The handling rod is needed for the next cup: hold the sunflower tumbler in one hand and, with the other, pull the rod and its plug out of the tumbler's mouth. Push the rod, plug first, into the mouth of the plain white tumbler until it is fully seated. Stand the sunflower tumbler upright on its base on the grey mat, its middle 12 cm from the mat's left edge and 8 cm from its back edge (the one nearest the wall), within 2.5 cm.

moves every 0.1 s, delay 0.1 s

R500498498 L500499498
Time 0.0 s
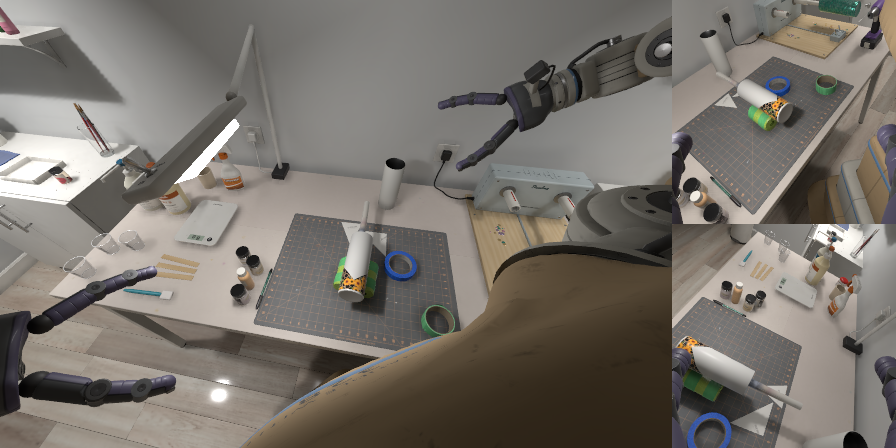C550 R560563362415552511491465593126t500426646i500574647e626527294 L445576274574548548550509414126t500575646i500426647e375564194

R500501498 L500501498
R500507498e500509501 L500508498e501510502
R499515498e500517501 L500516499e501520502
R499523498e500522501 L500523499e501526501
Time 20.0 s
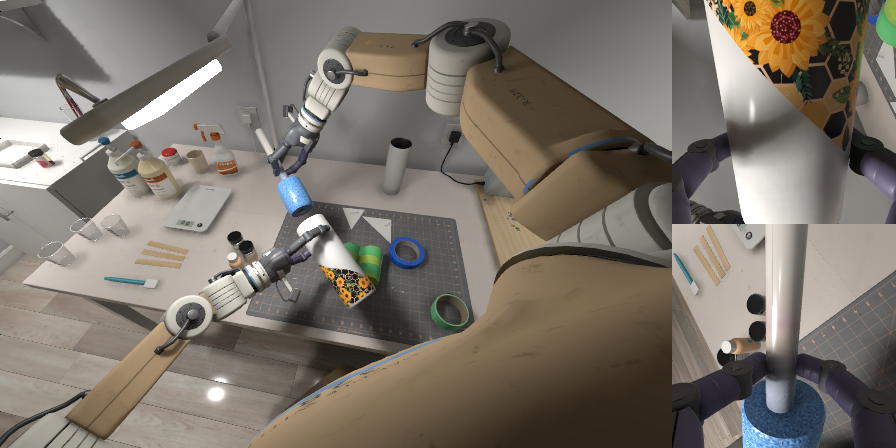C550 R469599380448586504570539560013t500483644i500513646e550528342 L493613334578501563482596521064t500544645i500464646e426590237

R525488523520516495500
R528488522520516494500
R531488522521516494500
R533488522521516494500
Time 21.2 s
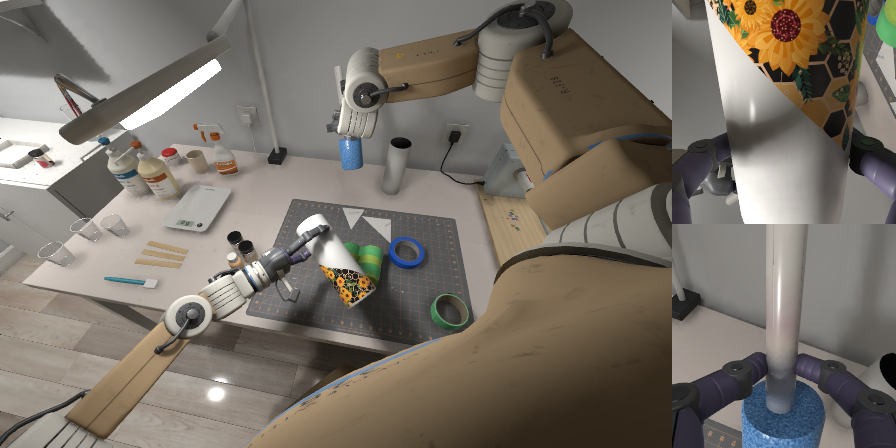C550 R514585414503545589599484505013t500483644i500513646e559526342 L493613335578501563482596520064t500544645i500464646e425590238

R545492525520516494500
R546493525519515494500
R545494525518514495500
R541496523515511496500
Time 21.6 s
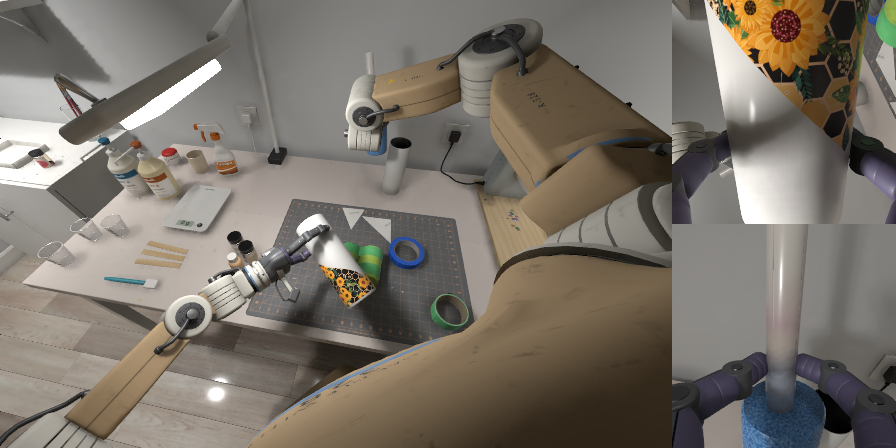C550 R534582426526518595595479478013t500483644i500513646e557533343 L493613334578501563482596520064t500544645i500464646e425590237

R535498520510508497500
R528498516506505498500e504508500
R523498512e511504500 Le501498503
R517499508500500500500e509501500
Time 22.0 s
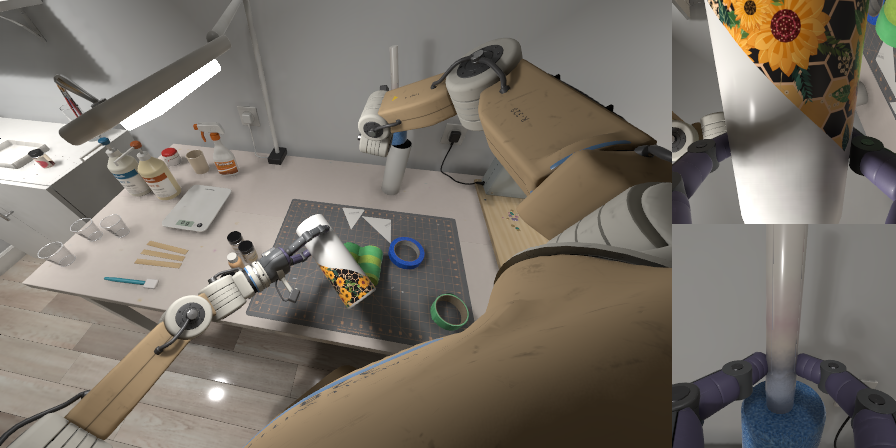C550 R548582435536504593591479466013t500483644i500513646e559537343 L493614334578501563482596521064t500544645i500464646e425590237

R510500505e504501499
R504498502e501501500
hold
R500498498
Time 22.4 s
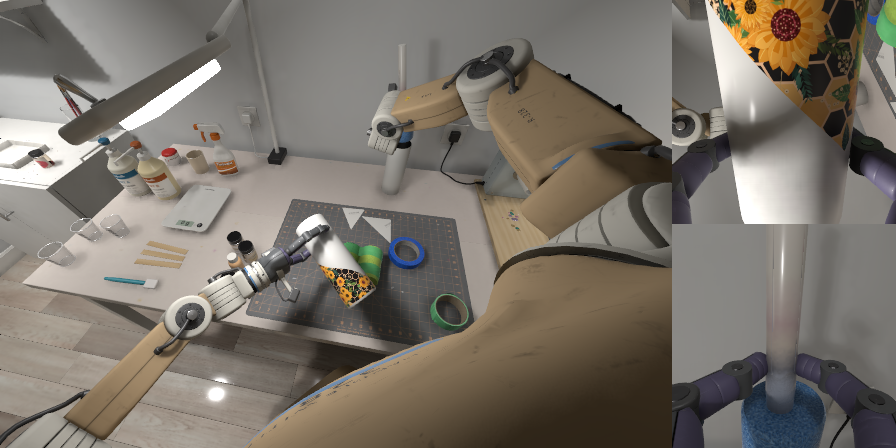C550 R552582437536505593592479466013t500483644i500513646e561536343 L493613334578501563482596520064t500544645i500464646e425590237

Rt500532482i500451460
hold
hold
hold
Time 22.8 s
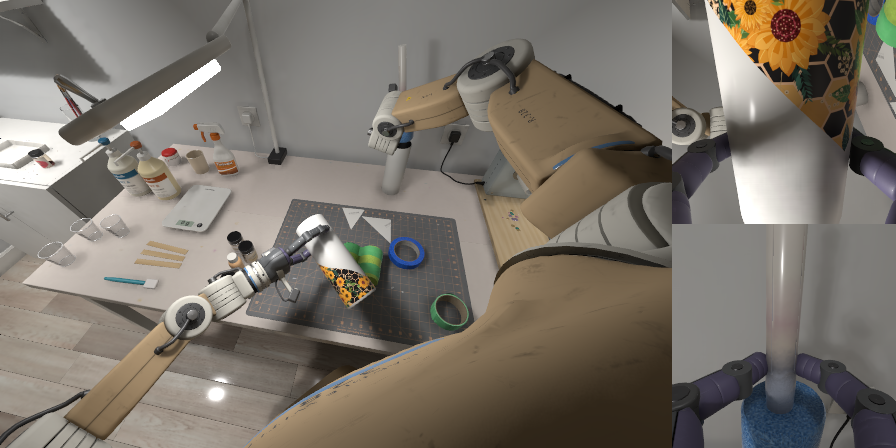C550 R552582437535505593592479466013t500483644i500513646e561536343 L493613334578501563482596520064t500544645i500464646e425590237

L500497498
hold
hold
hold
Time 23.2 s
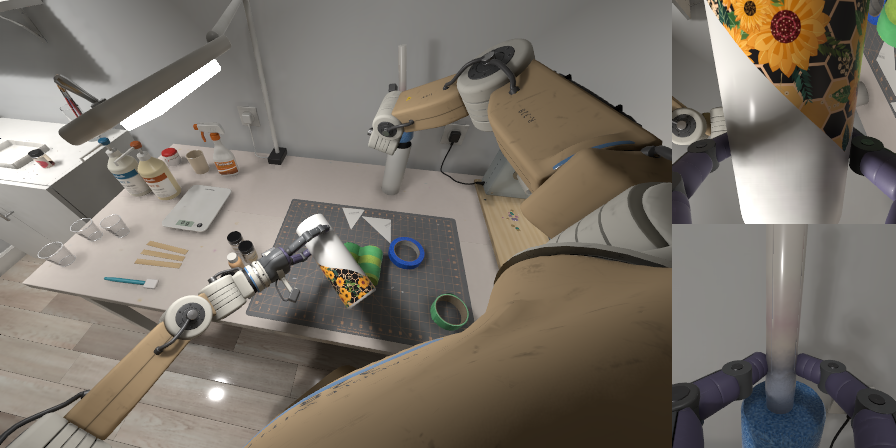C550 R552582437535505593592479466013t500483644i500513646e561536343 L493613334578501563482596521064t500544645i500464646e425590237

R499499497
R499501497500500499500
R499503496499500499500
R498503496499500499500e499506501
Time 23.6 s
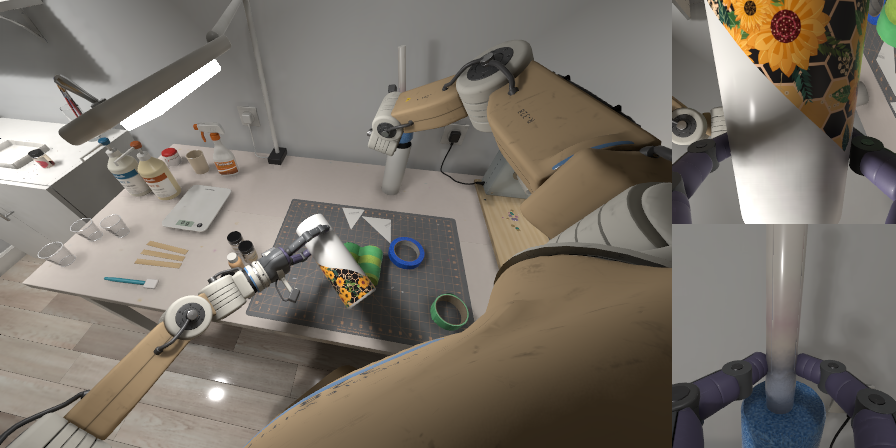C550 R552583437536505593592478466013t500483644i500513646e561537343 L493613334578501563482596520064t500544645i500464646e425590237

R498503496499500499500e501507500
R499503496
R498502497
R496501499
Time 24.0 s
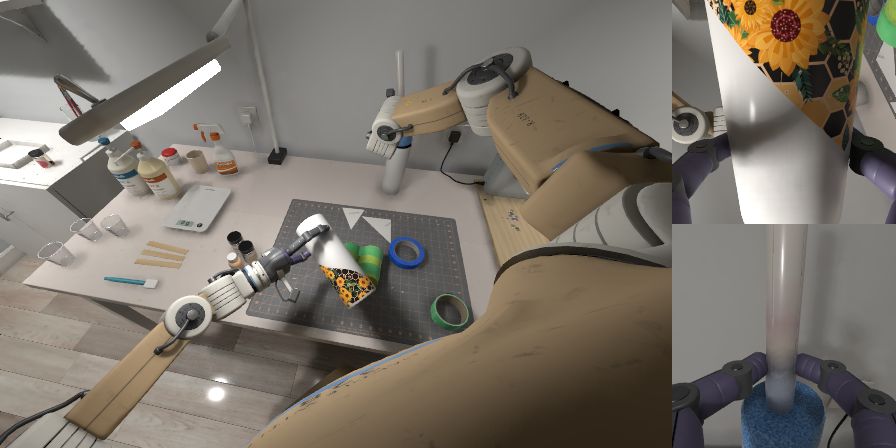C550 R551585436536506593591477467013t500483644i500513646e561539343 L493613334578501563482596520064t500544645i500464646e425590237

R496501499501500501500
R499502498501500503500
R502502497502500504500
R504501496502500504500
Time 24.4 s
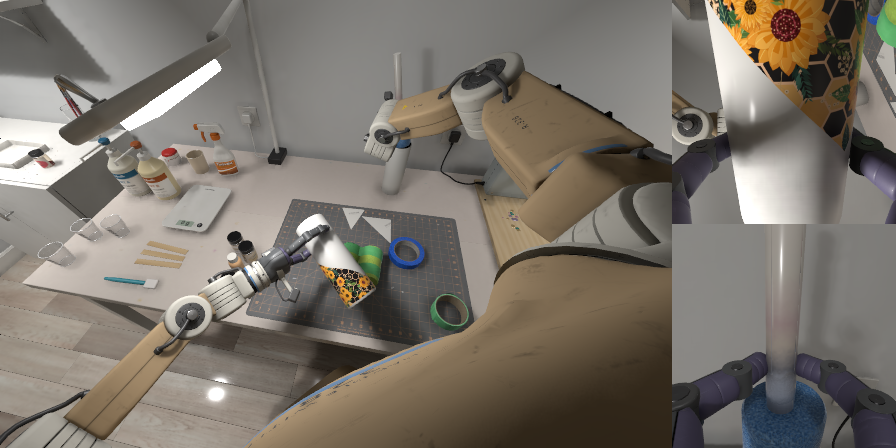C550 R550587437536506593592480466013t500483644i500513646e561540343 L493613334578501563482596520064t500544645i500464646e425590237

R505500496502500504500
R505500496501500504500
R505500496501500504500
R505500496502500505500i500451459
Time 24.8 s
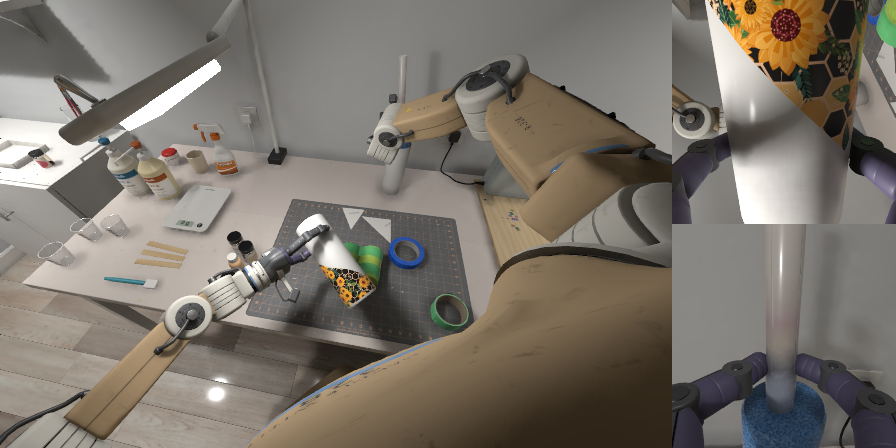C550 R552588436535506593593485466013t500483644i500513646e563540343 L493613334578501563482596521064t500544645i500464646e425590237

R505500496502500505500
R505501496502500504500
R504500497502500504500
R504501497501500503500
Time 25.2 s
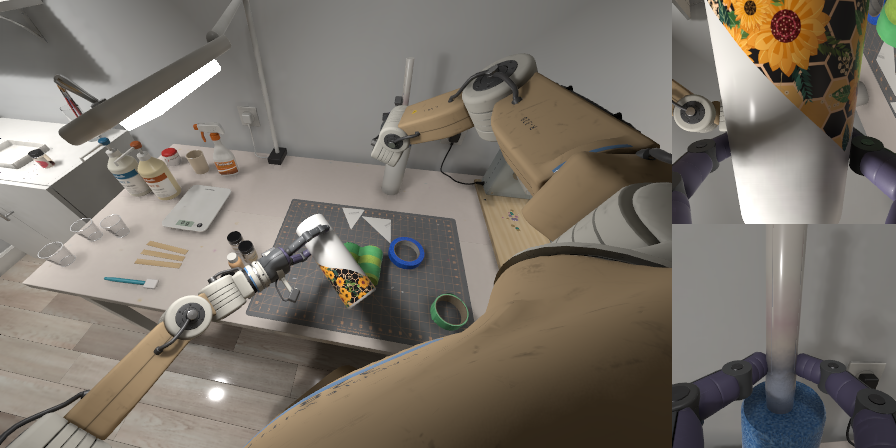C550 R554589435535506594594493466013t500483644i500513645e565540343 L493613334578501563482596520064t500544645i500464646e425590237

R503501496501500503500
R502501496
R502500497
hold
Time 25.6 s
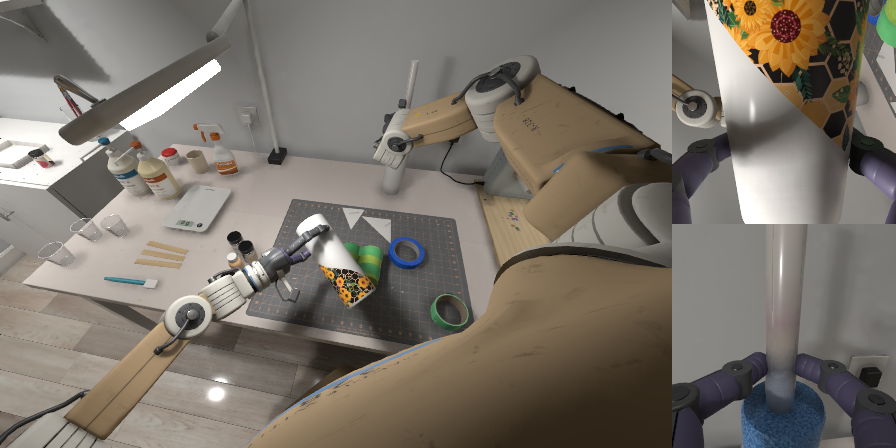C550 R556590435535506594594497466013t500483644i500513645e566541343 L493613334578501563482596521064t500544645i500464646e425590237

hold
hold
R500501498
R500510498
R499519498
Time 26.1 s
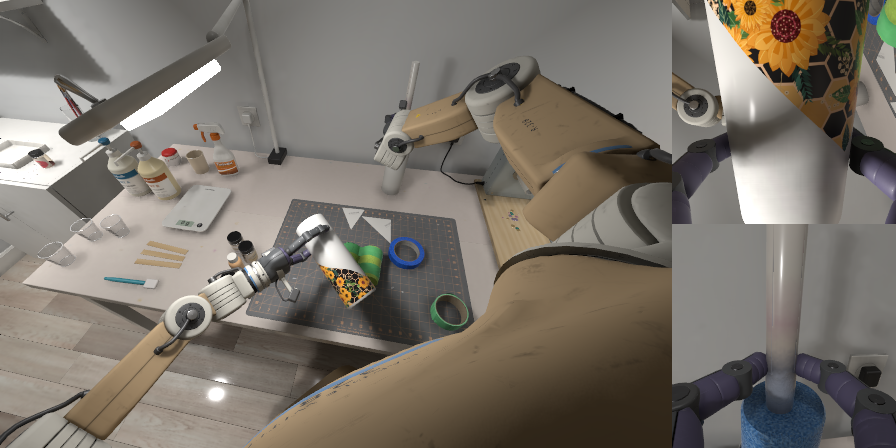C550 R556592435535506594594497465013t500483644i500513645e565542343 L493613334578501563482596521064t500544645i500464646e425590237

R499524499
R500525498
R500523498500499501500
R500519498
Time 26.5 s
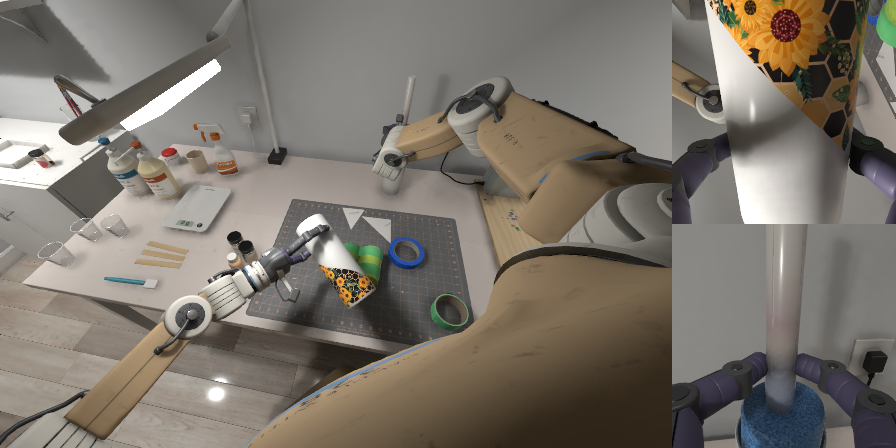C550 R556603435535506594594497466013t500483644i500513645e560550342 L493613334578501563482596520064t500544645i500464646e425590237

R500514498
R500511498
R499508497
R500509498
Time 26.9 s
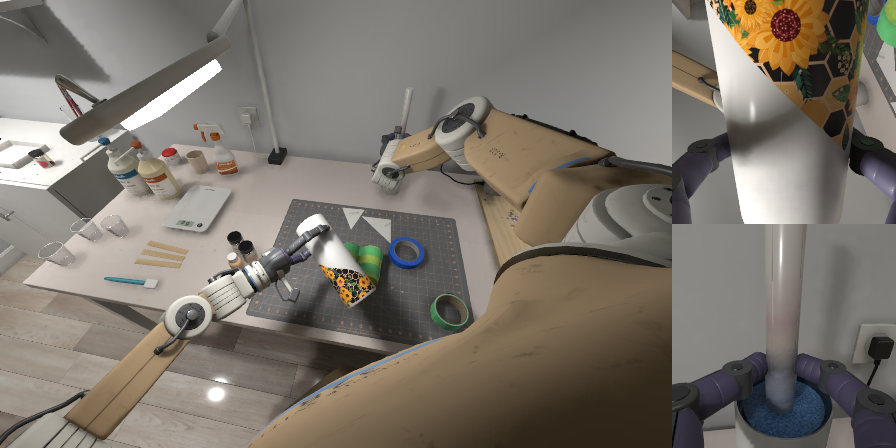C550 R556608436534505594594498466013t500483644i500513645e558555342 L493613335578501563482596521064t500544645i500464646e425590238

R501509499t500532483i500451458
R501510499t500533480i500452461
hold
R501510499
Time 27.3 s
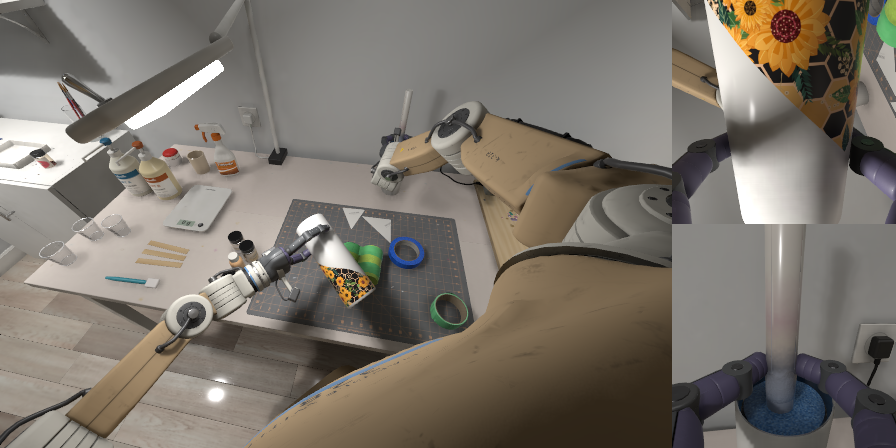C550 R556608436534504594594498466013t500483644i500513645e558556343 L493613335578501563482596521064t500544645i500464646e426590239

hold
R501510499
hold
R501511499
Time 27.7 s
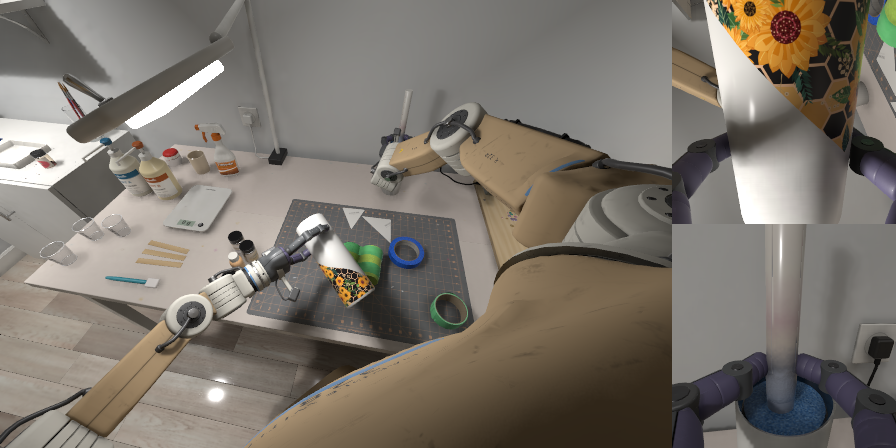C550 R556608436534504594594498466013t500483644i500513645e557556343 L493613336578501563482596521064t500544645i500464646e426590240

hold
hold
R501501500499500500500
R501501499498499500500
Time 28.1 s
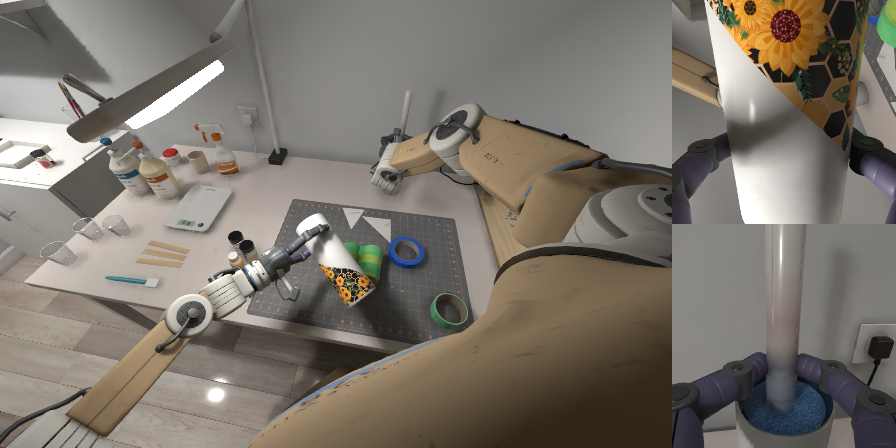C550 R556608436535504594594498466013t500483644i500513645e557556343 L493613336578501563482596521064t500544645i500464646e426590240

R501498499498499500500
R501494497
R501492497
R500490498
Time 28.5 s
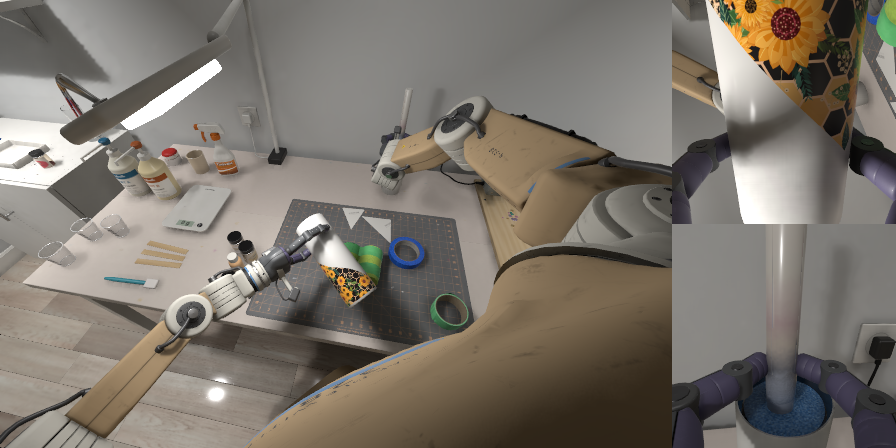C550 R556607435534506594594497466013t500483644i500513645e559553342 L493613335578501563482596520064t500544645i500464646e425590238

hold
R500494497
hold
hold
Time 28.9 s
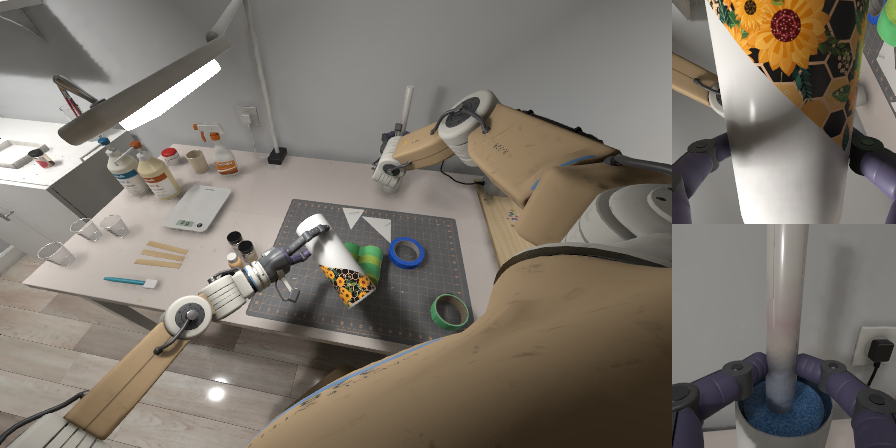C550 R556606435534506594594497466013t500483644i500513645e560551342 L493613334578501563482596521064t500544645i500464646e425590237

hold
R499502498
R499506498
hold
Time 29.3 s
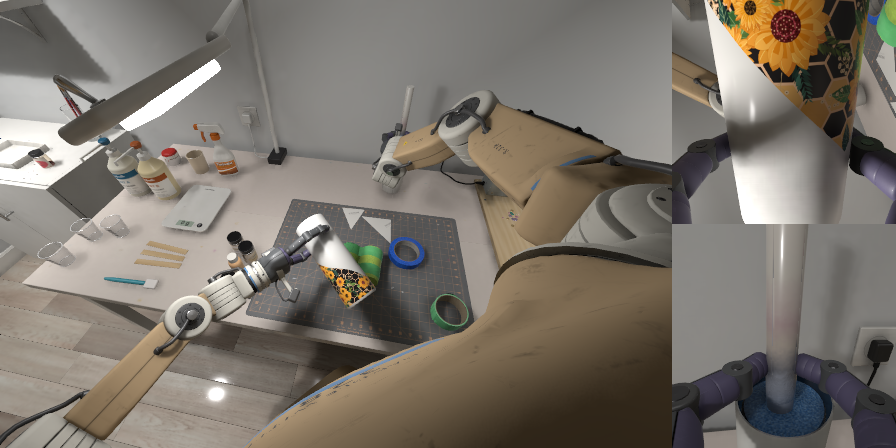C550 R556607435534506594594497466013t500483644i500513646e559553342 L493613334578501563482596520064t500544645i500464646e425590237

R500499497
hold
R501499498
Rt500526487i500460474
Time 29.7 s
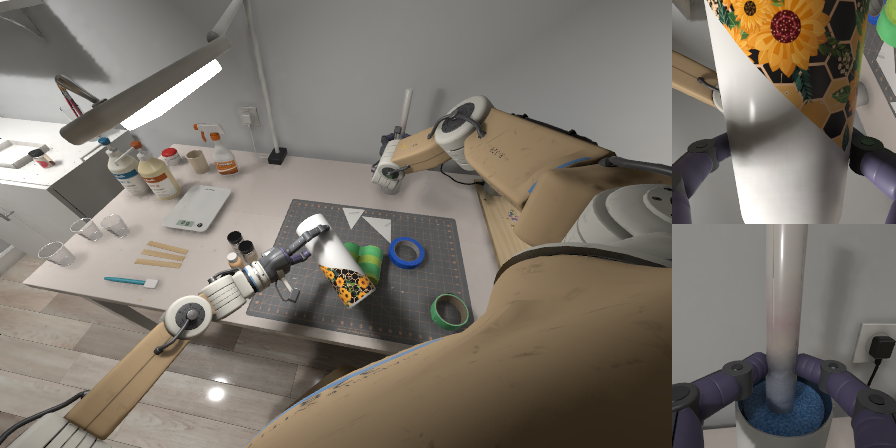C550 R556608435534506594594497466013t500483644i500513645e559553342 L493613334578501563482596521064t500544645i500464646e425590238

R500499497t500509497i500484494
R500499496t500499500i500501500
Rt500497500i500503500
R499499495t500496500i500505500 L500498498500500500500
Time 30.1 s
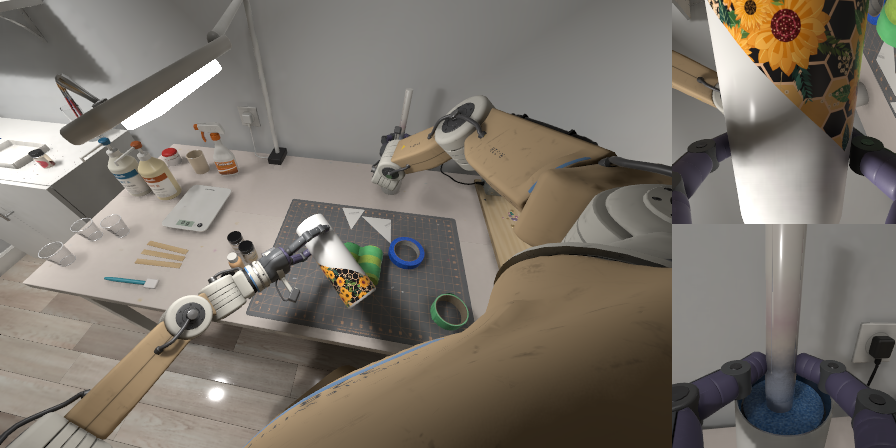C550 R556608435534506594594497466017t500480645i500515646e559553342 L493613335578501563482596520064t500544645i500464646e425590238

R495497485t500482501i500521500 L498497500502500502500
R489493472t500465500i500532500 L496496502505500504500
R480491459498498500500t500461500i500538500 L495495503508500507500
R473489450496495499500t500468501i500536500 L494495504511499509500
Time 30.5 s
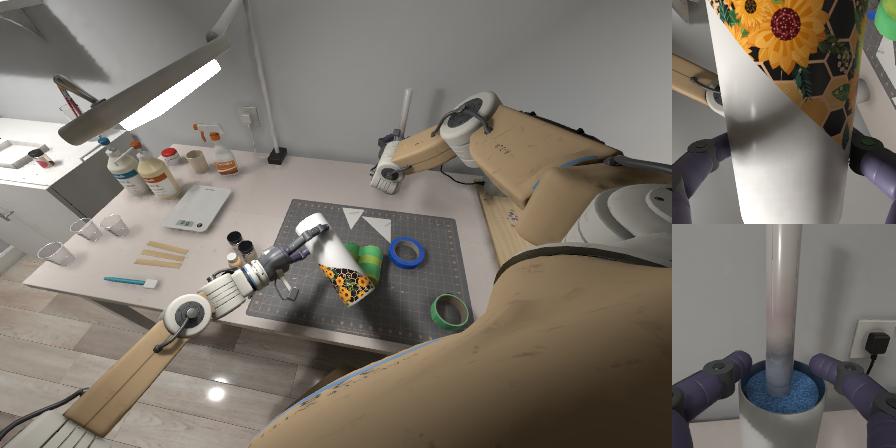C550 R552607427533506594594497467066t500455646i500538647e563551342 L492612335578501563478594526064t500544645i500464646e424589239

R469486448492489497500t500486501 L494495505512499511500
R469485450489483496500t500493500 L495495504512499511500
R467484450486479496500 L495495504513499512500
R466485452484478496500t500499499 L494496504513499512500
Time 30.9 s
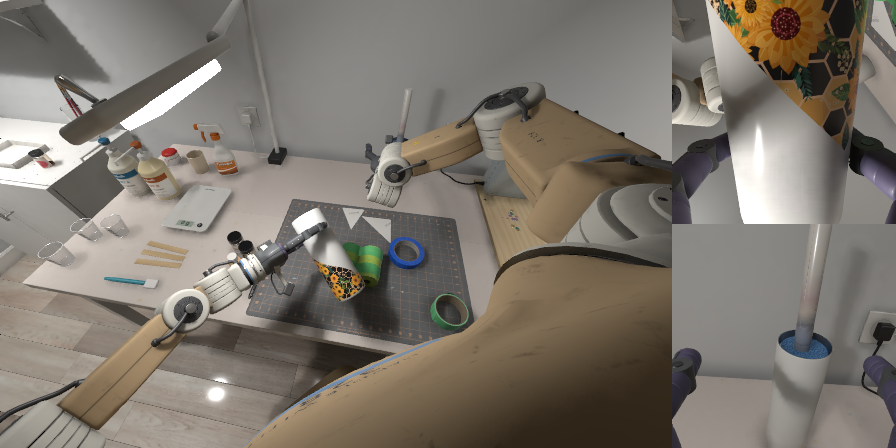C550 R539603406515519597599490487118t500432646i500567647e576546341 L490611338577502564463583542064t500544645i500464646e423586240

R466486454483478495500 L494496504513500512500
R466486456483477495500e525500491 L495496504513500511500
R467485458483477496500e515499495 L496496504512499511500
R467484459483476495500e508492497 L496495504512499511500
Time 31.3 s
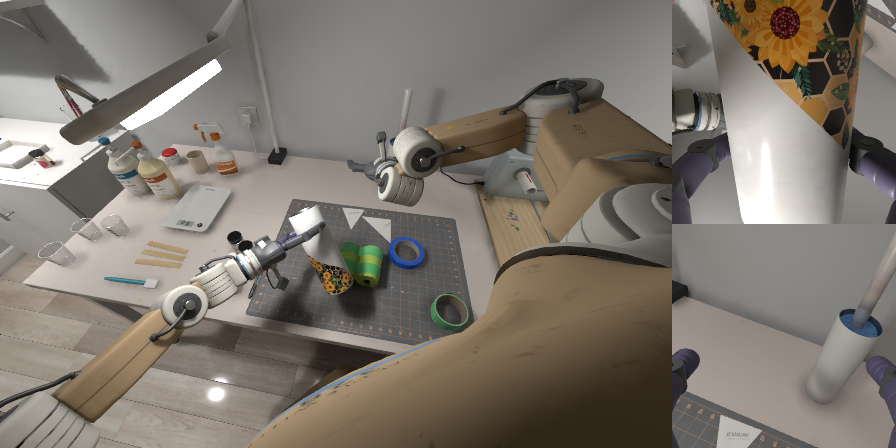C550 R525598388486542590596485522119t500432646i500567647e586544337 L487610341576503565449565556064t500544645i500464646e422584242

R468484459483476495500 L495495503512499511500
R469485461483476495500 L495496503512499510500
R470485462482476495500 L495496503512499510500
R470485462482476495500e500482501 L496495504512500510500
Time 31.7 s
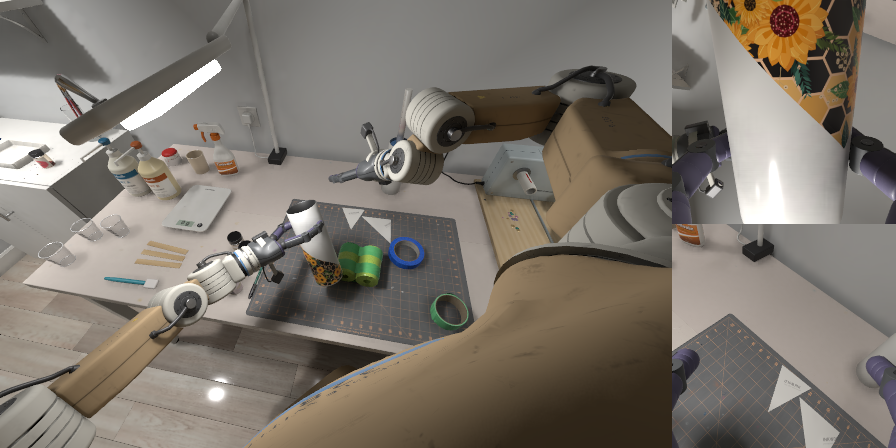C550 R511594372463564567582488556119t500432646i500567647e588538337 L486610343575503567440545566064t500544645i500464646e422582244

R471485462482476495500e496483500 L495495504511500511500
R472485463482477496500 L494495504511499510500
R476485465483479496500 L495497503510499509500
R481486470486481497500 L496495503509499508500
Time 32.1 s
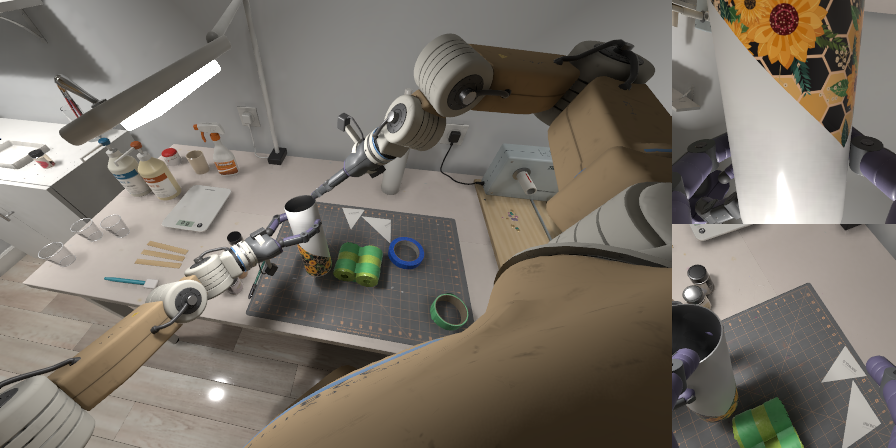C550 R499589356451580534558501581119t500432646i500567647e585532338 L483608346574503567434523571064t500544645i500464646e422580245

R486489475489485498500 L496496502507499506500
R490491480492489498500 L497496502505500504500
R495494488 L499497500502500502500
R498497495498498500500
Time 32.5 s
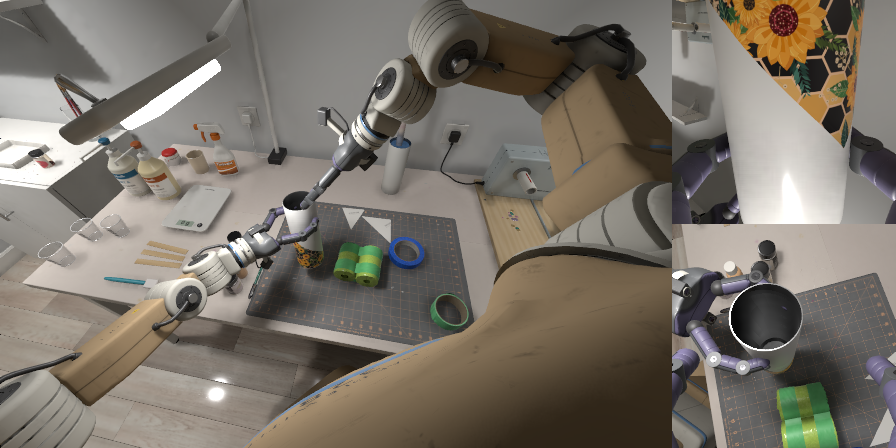C550 R494585346449585513542511590119t500432646i500567647e582530339 L482608347573503568432511573064t500544645i500464646e423579246

hold
R500498498500500500500 L499498498500500500500
hold
L500497498
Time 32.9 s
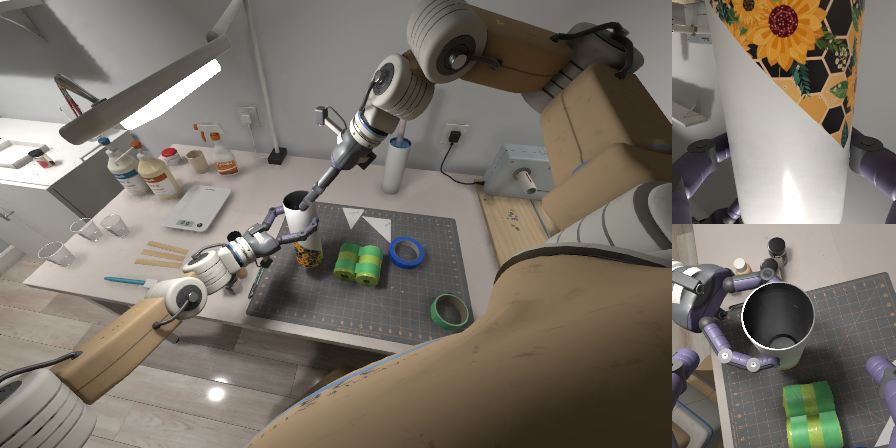C550 R494585346449585512541512590119t500432646i500567647e582530339 L482608347573503568432511572064t500544645i500464646e423579246

hold
hold
R500499498
R499500498
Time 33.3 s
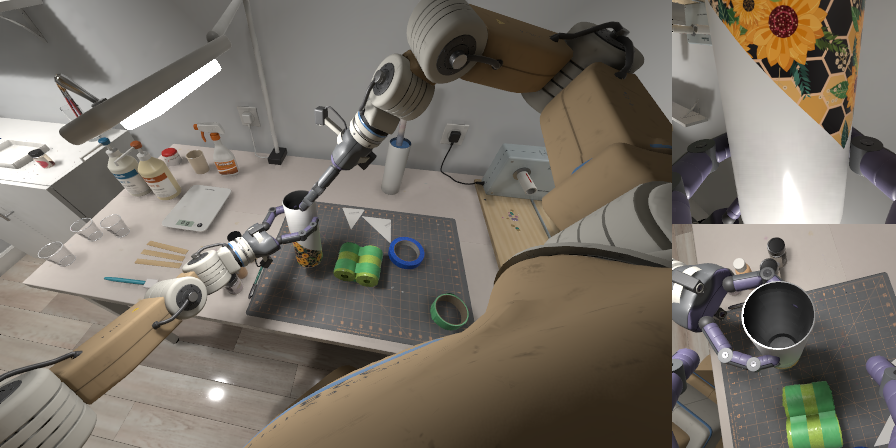C550 R494585346449585512541512590119t500432646i500567647e582530339 L482608348573503568432511572064t500544645i500464646e423579246

hold
hold
hold
R493510500t500513501i500489500
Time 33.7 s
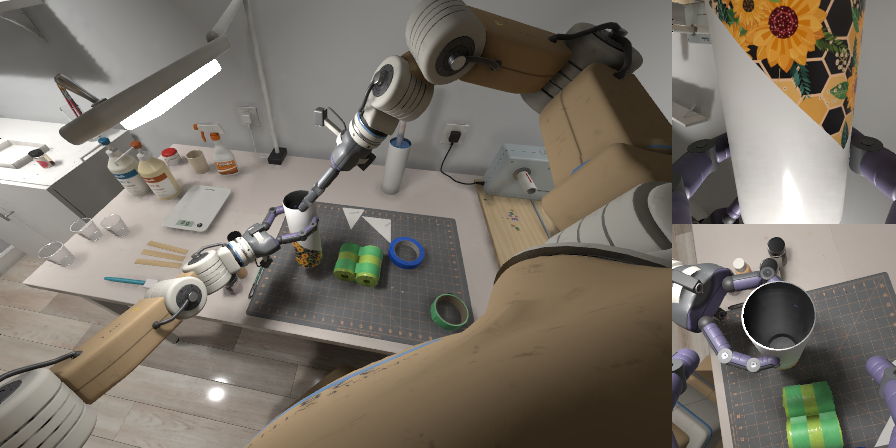C550 R494585346449585512541512590119t500432646i500567647e582530339 L482608348573503568432511572064t500544645i500464646e423579246

R485521501
R480528502501499499500t500511500i500490499
R480529502502499499500t500505499i500490499
R483526502502499500500t500503500i500489500
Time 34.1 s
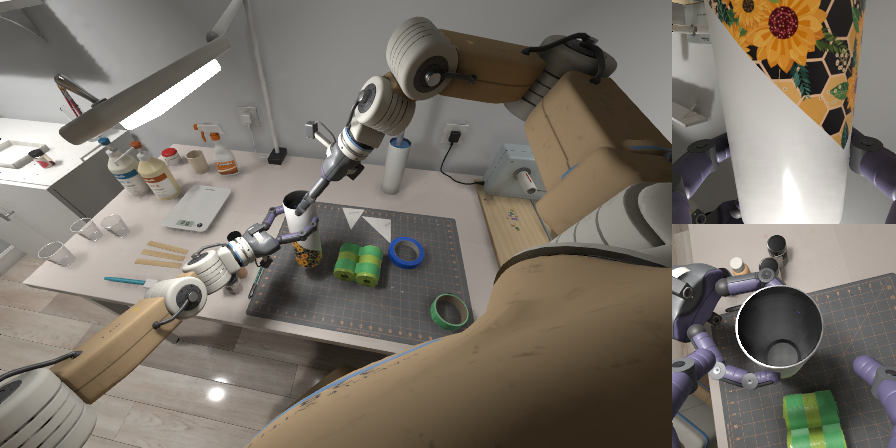C550 R487595347450586512540511591094t500445646i500556647e574535341 L482608348573503568432511572064t500544645i500464646e423579246

R486521501t500504500i500488500
R490515501501500500500t500506500i500487500
R493510500t500508500i500488500
R497504499t500508500i500488500
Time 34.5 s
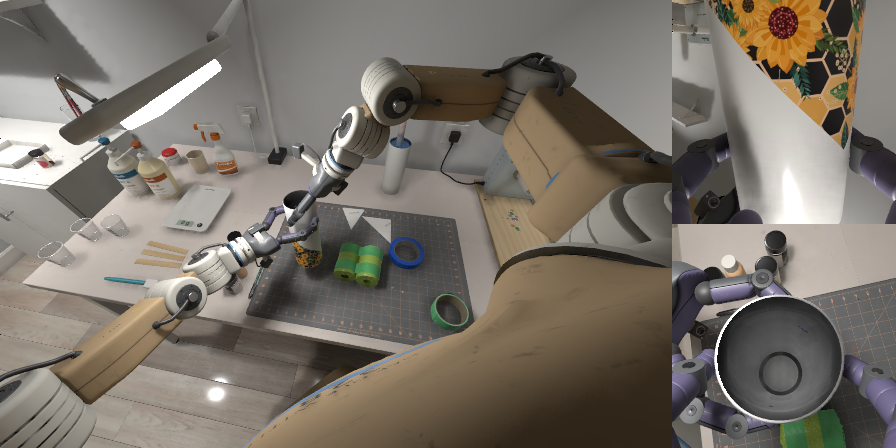C550 R482604349450586513540510591074t500451646i500541646e570540342 L482608347573503568432511572064t500544645i500464646e423579246

Rt500497500i500499500
Rt500513499i500477495
Rt500530495i500456484
R499499498t500543489i500444472
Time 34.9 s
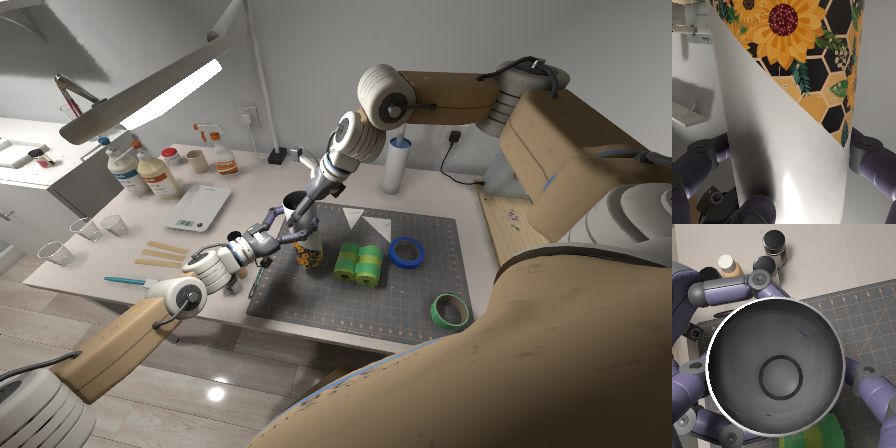C550 R482605349450586513540509591068t500452646i500537646e570540342 L482608347573503568432511572064t500544645i500464646e423579246

Ri500445473
Rt500545487i500442470
Rt500544487
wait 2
L499498497t500478497i500534490
Lt500499500i500501500
L499498497t500502500i500498500
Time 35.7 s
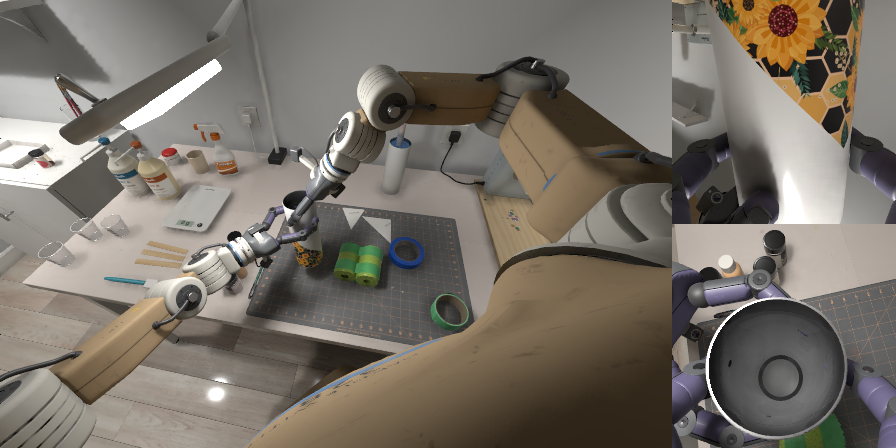C550 R481605349450586513540510591066t500454645i500537646e570540342 L482608347573503568432511572065t500545645i500463646e423579246

R500498499 L498498496t500504500i500497500
R501498501 L492497491t500509500i500488500
R503498507 L485498485t500522499i500473499
R507498521 L480498480t500524499i500474499
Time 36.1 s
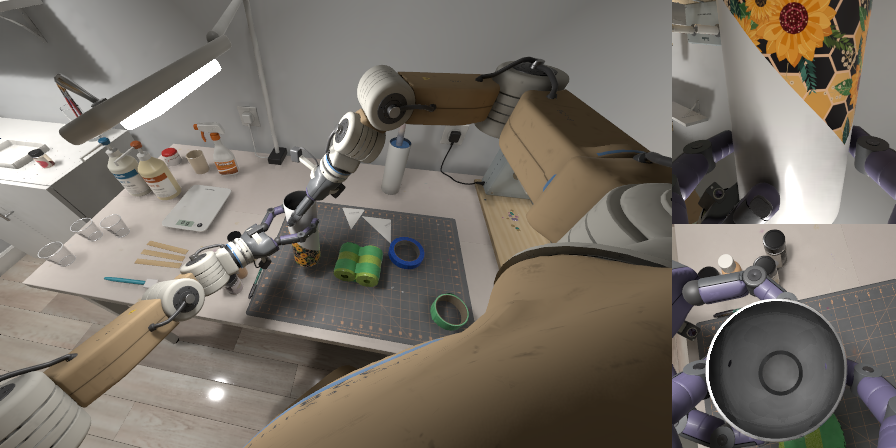C550 R482605350450586513540509591066t500454645i500537646e570540342 L480607345573503568432511572081t500553645i500455647e417580243

R510498535 L479498478t500511500i500484499
R511498543502505500500e505497499 L479498478t500500501i500495500
R508498545503510500500e499497500 L480498479t500495501
R504498545504514500500e491497502 L483497482501501500500
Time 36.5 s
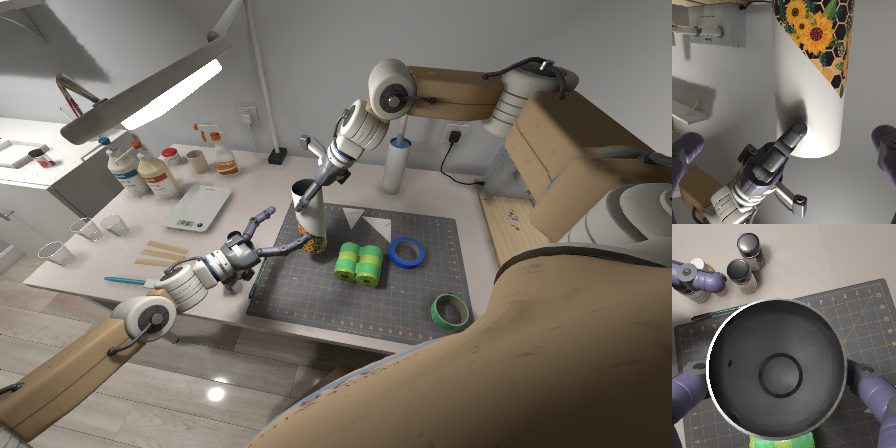C550 R486606365451585516544508590066t500454645i500537646e572540342 L471608337573503569432511572117t500568646i500434646e407581235

R501499544505516501500e488501502 L487498486
R499502543506518501500 L493498492
R498506542506519501500
R498513533505518500500
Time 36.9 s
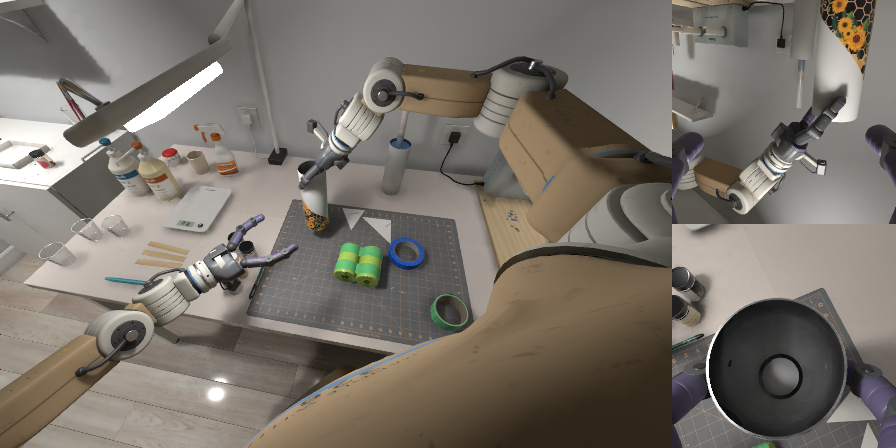C550 R486608385456584532563504577066t500454645i500537646e567542343 L467608333573503568432510573115t500566646i500434647e403581232

R497517525505515500500
R498519514503509500500
R499520506
R499516501
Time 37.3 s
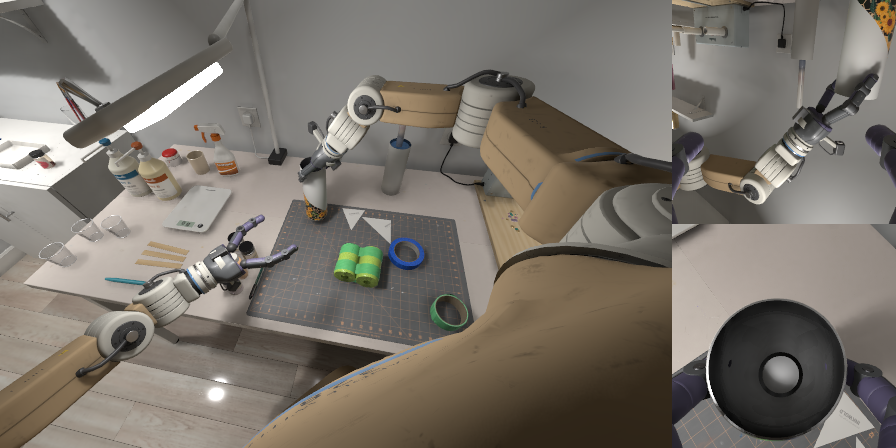C550 R486616396463582543576500565066t500454645i500537646e561546343 L467608333573503568432510573115t500566646i500434647e404581232

R499511498
R500507497
R500504497
R500502498
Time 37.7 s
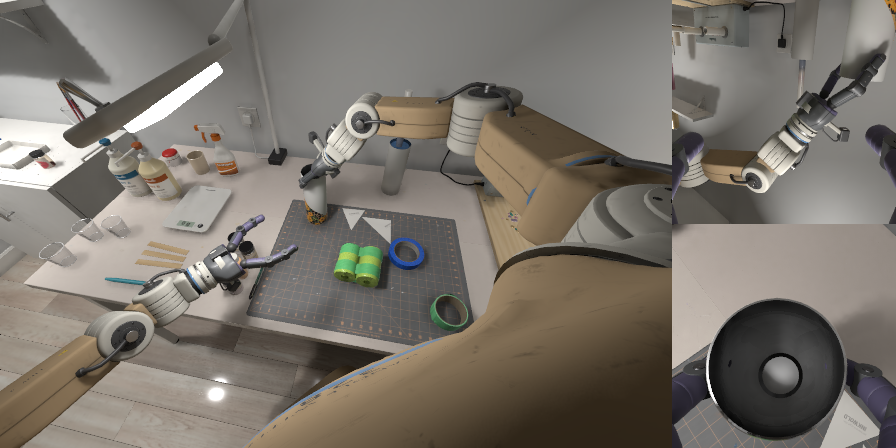C550 R486622396463582544576500565066t500454645i500537646e560549343 L467608333573503568432510573115t500566646i500434647e403581232

hold
R500499498
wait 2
R501498498t500523497i500466491
R501497497t500499500i500499500
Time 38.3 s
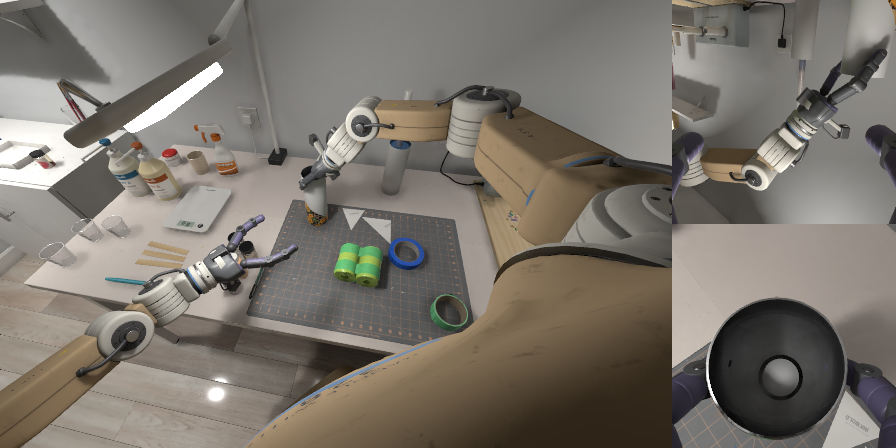C550 R486622396462582544576500565066t500454645i500537646e560549343 L467608333573503568432510573115t500566646i500434647e403581233

Rt500498500i500502500
R500496497t500496500i500503500
R503490494t500491500i500513500
R507482490t500479500i500527499
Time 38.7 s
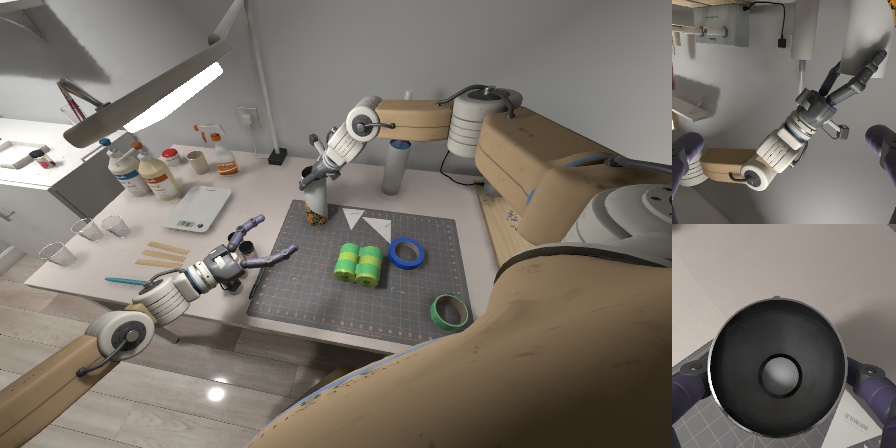C550 R486622395463582544576500565074t500451646i500541646e562548343 L467608333573503568432510573115t500566646i500434647e403581232

R511474486t500484500i500529498
R514468483i500516499
R515465481t500499500i500503500
R516466480
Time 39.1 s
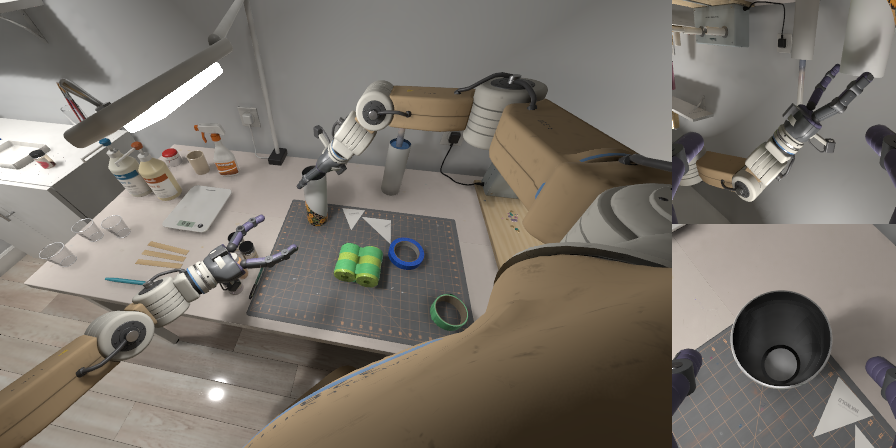C550 R491611390462581544576500565118t500433646i500568646e570542342 L467608333573503568432510573115t500566646i500434647e403581233

R514470483
R511474485
R508479489
R506485491
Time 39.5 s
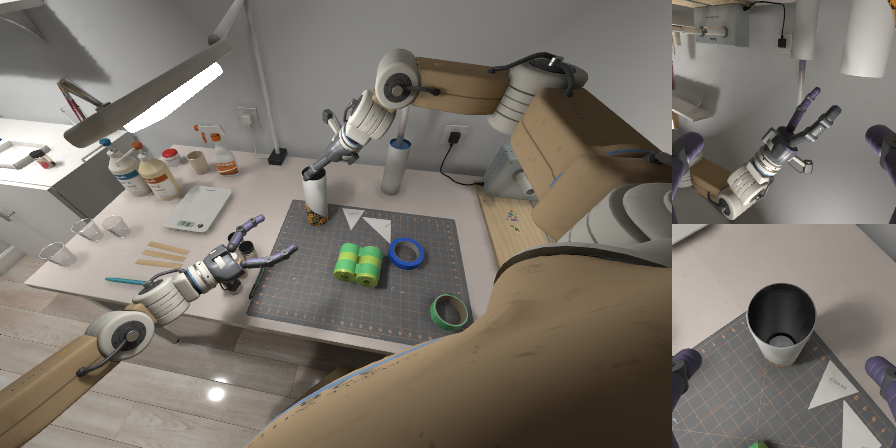C550 R496599383462581544576500565116t500433646i500566646e576537341 L467608333573503568432510573115t500566646i500434647e403581233

R503491495
hold
R500498498
R500499498501500500500
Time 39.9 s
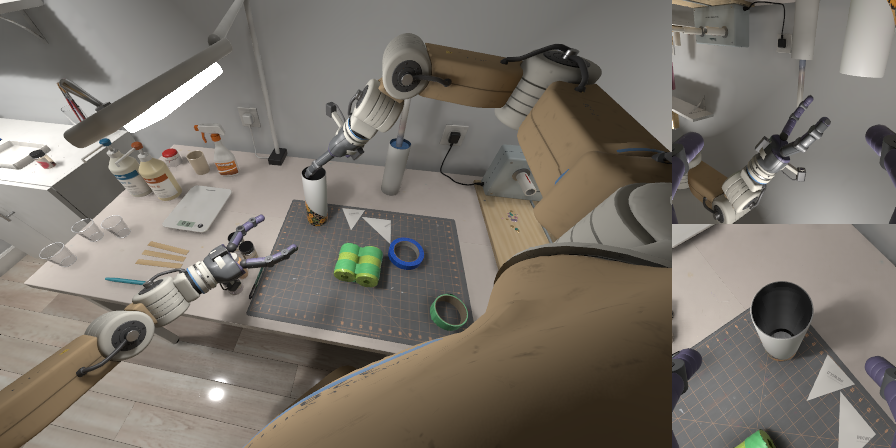C550 R498596382462582544576500565116t500433646i500566646e576536341 L467608333573503568432510573115t500566646i500434647e403581233

hold
hold
hold
hold
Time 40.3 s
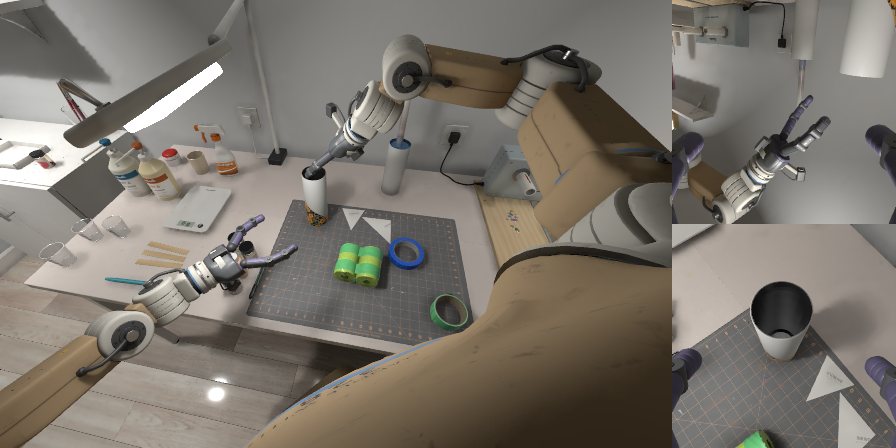C550 R498597382462581544576500565116t500433646i500566646e576537341 L467608333573503568432510573115t500566646i500434647e403581233

hold
hold
hold
hold
